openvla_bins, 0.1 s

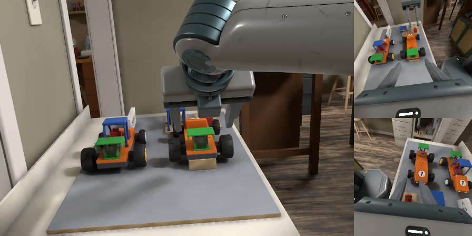R 82 -51 979, 6 84 -53, -100 7 0, 44. L 48 6 629, 4 39 92, 100 -7 -1, 82. Camera 343, -7 -95 -29

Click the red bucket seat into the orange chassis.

129 129 135 128 128 128 88 128 128 128 128 128 128 163
